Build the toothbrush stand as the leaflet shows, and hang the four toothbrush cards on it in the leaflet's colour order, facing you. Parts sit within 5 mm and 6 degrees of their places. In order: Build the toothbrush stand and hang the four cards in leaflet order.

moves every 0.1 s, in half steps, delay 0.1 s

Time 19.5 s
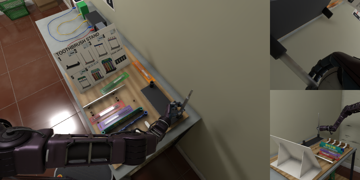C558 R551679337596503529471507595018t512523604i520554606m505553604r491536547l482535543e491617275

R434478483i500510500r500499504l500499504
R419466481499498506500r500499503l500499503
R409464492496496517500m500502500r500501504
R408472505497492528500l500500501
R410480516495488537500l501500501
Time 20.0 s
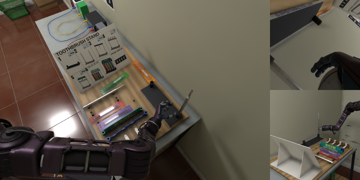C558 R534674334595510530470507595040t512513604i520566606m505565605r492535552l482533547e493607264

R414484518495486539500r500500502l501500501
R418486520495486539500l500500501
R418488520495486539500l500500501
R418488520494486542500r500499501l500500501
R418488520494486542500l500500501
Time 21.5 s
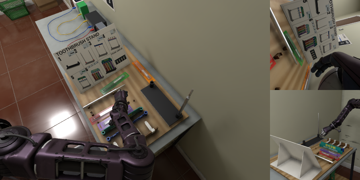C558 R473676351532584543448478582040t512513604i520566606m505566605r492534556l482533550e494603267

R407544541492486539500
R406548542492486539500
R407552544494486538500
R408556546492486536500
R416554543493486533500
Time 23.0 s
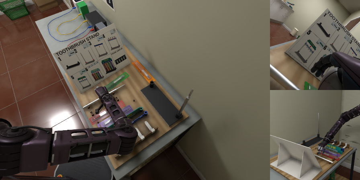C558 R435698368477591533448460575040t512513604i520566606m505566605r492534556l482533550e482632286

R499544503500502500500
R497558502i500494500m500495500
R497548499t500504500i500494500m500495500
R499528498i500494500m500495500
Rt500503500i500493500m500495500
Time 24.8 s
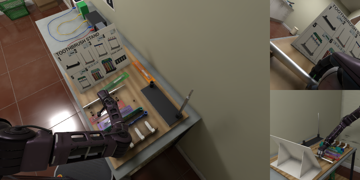C558 R435708368477591533449460576011t513527604i519551605m505551605r492534553l482533547e476641285

R500478500r500500498l500500498
R498478501m500492497r500500498l501501498
R497486499
Rr500500498l500501498
hold
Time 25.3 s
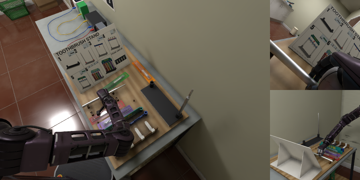C558 R435704368477591534449460576011t513526604i520550605m505550605r492534550l483534545e478638285

hold
R506478501502500496500r500501499l500501499
R517456504503500491500
R540438510509498480500
R559436514512498471500r499501499
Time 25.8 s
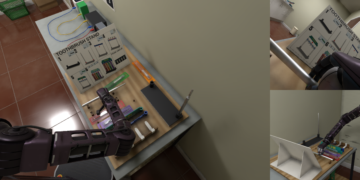C558 R437700369481592535447460575011t513526604i520550605m505550605r492535548l482535543e482631286

R573434517515498464500
R577432516515498461500
R577434516517498460500
R577436516517498460500
R573442517518498462500
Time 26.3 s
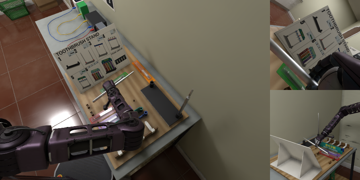C558 R456684373507588547435468569011t513526604i520550605m505550605r491535547l482535543e490614287

R573444517518498462500e514448496
R570452516518498462500e511462491
R569456517521500462500
R566464514521500462500
R565468515522502464500
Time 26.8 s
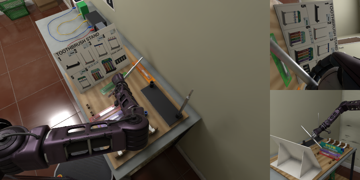C558 R474672378531574560427479564011t513526604i520550605m505550605r491535547l482535543e492606284

R559474514523502466500
R558480515525502465500
R558482515525500465500
R555484514526500466500t500514495i500494498r500501499e495522496
R555484514526500466500
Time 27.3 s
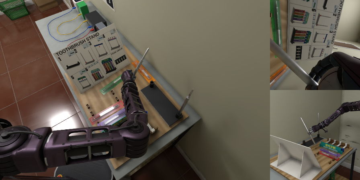C558 R490666382549549572422488562011t513526604i520550605m505550605r491535547l482535543e492611280

R555486514526502466500
R555486514525502465500
R555486514526502466500
R555486514524500468500
R552488514523500469500
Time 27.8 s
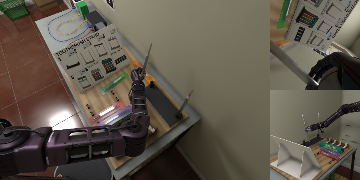C558 R504662386559518578421496561011t513526604i521550605m505550605r491536547l482535543e490615284

R546496515519500474500
R540508514516502480500
R532520513510502489500
R521524510
R510516505501500497500
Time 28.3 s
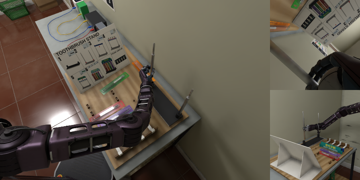C558 R514663390561498579421502561011t513526604i521550605m505550605r491536547l482535543e486621292

R503508501
hold
hold
R497496499
hold
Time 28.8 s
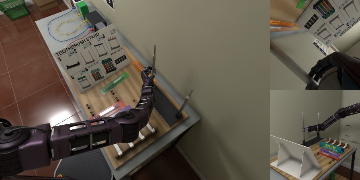C558 R515665390561498579421502561011t513526604i521550605m505550605r491536547l482535543e485622294

hold
R496496498
hold
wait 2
R497502499501502502500
R498506501504502502500
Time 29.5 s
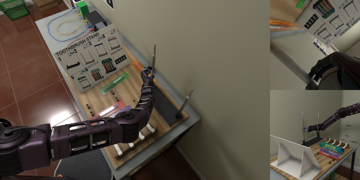C558 R515665390561498579421502561011t513526604i521550605m505550605r491536547l482535543e485622293

R498508501
R497506499
R496506498
R496506498
R497508499
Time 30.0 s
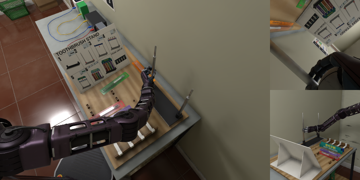C558 R515667390561497579421501561011t513526604i521550605m505550605r491536547l482535543e484624295

R497510499
hold
hold
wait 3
R497500499
hold
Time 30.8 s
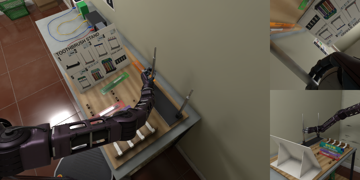C558 R515669390561497579421501561011t513526604i521550605m505550606r491536547l482535543e483625296

R496500498
hold
hold
hold
R499518498
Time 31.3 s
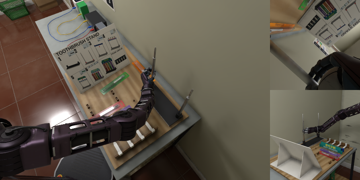C558 R515669390561497579421501561011t513526604i521550605m505550606r491536547l482535543e483625296

R499536498
R497548499
R496542501
R494528499
hold
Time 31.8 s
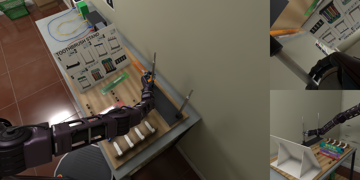C558 R515678390561497579421501561011t513526604i521550605m505550606r491536547l482535543e475633302

hold
hold
hold
R496500498t501507498i499497499m500496498
R495500496t501500500i500499500m500499500
Rt500498500i500502500m500502500
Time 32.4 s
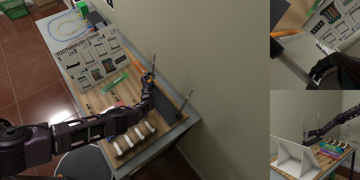C558 R515678390561497579421500561011t512526604i520550605m505550606r491536547l482535543e475633302

R494500494t500496500i500504500m500504500
R486498483t500491500i500511500m500512499r500500501l500499501
R474494467t500492500r500497503l501497503
R458480446498500501500t500496500m500507500r500499504l500499504
R446468432497500502500i499502500r500499503l500499503
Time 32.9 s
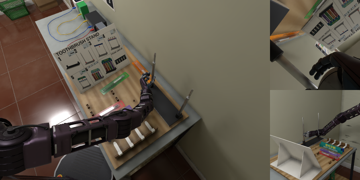C558 R512679386562497579421501562031t512517604i521561605m505561605r491534549l482533544e482629293

R445462426488500510500r500500505l500501503
R446468425480502520500
R451474432471502526500r500500504l500500502
R454482432470502527500
R456484436469502530500
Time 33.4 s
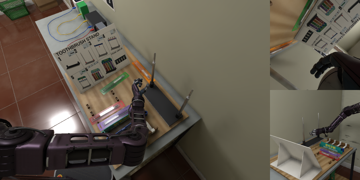C558 R500672369562517576423500563032t512517604i520562605m505562605r491534555l482534549e491615272

R457486435469502530500l501500501
R457492435469504530500
R459500434471506529500
R460512431471508529500l500499501
R460522428471508529500
